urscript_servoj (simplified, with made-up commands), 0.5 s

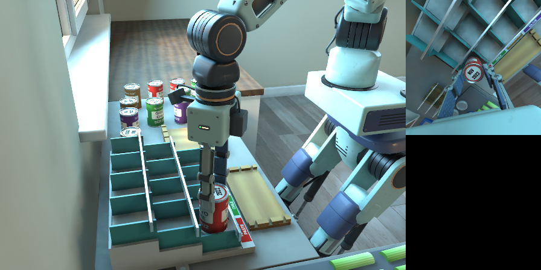R joints -50 43 -25 87 22 55 53, 499 307 906, 0 1 -100, -58 -82 -1, 53. Torso joints 342. Base. Camera 635 792 1299, -20 -85 -48, -97 23 0
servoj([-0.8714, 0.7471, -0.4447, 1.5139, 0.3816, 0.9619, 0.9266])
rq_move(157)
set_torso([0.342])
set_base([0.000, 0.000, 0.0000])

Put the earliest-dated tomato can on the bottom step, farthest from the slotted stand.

servoj([-0.8609, 0.7858, -0.4274, 1.5237, 0.3970, 0.9148, 0.9170])
rq_move(130)
